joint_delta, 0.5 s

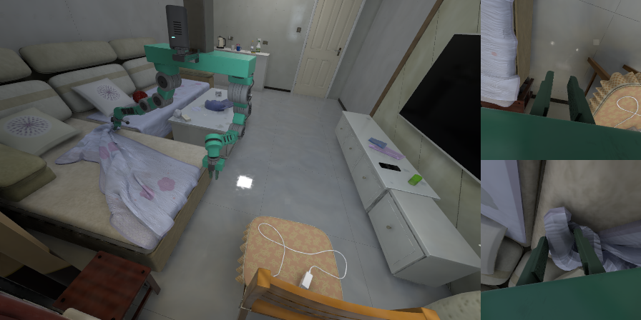R joints 96 31 20 22 13 -38 -46, -74 -970 461, -4 -65 -76, 67 55 -50, 45. L joints -2 -38 61 91 61 -149 65, 360 221 618, 1 0 -100, -3 100 0, 26. Torso joints 20. Base. Camera 1012 506 1334, -76 -16 -63, -28 96 9

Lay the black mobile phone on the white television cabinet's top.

R498307696632531341566500
